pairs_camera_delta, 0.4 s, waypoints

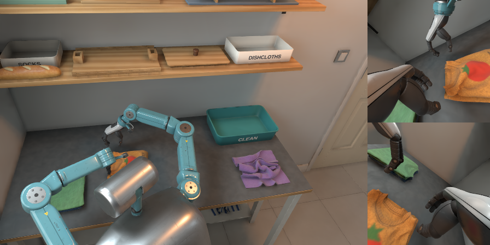R -373 112 1467, -6 81 59, -100 -2 -8, 43, tips 15 18 124, 21 76 125, 4 77 125. L -374 220 1318, 0 71 71, 66 53 -54, 43, tips 15 -18 124, 21 -76 125, 4 -76 125. Base. Camera 1950, 7 -76 -64

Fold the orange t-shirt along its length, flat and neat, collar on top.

R: position x=-11 y=+9 z=+2 rotation rx=-1.7 ry=-3.1 rz=-2.3 grip=+1 thumb thumb_x=+0 thumb_y=+0 thumb_z=+0 index index_x=+0 index_y=+0 index_z=+0 middle middle_x=+0 middle_y=+0 middle_z=+0 | L: position x=+0 y=-4 z=+16 rotation rx=+3.0 ry=-10.7 rz=-13.2 grip=+1 thumb thumb_x=+0 thumb_y=+0 thumb_z=+0 index index_x=+0 index_y=+0 index_z=+0 middle middle_x=+0 middle_y=+0 middle_z=+0 | base forward=+0 left=+0 turn_left=+0.0
